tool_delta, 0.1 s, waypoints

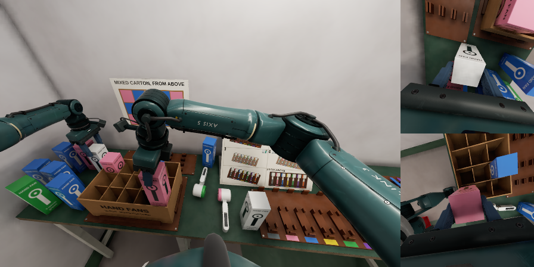R -137 318 246, -21 98 2, 8 -1 100, 55. L -491 426 462, 1 100 0, -9 0 -100, 60. Base. Head 5 36. Camera 577, 0 59 81, 100 0 0

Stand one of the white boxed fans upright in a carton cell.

R492499535501500501497 L500500506500499500492 B500500500 E501500
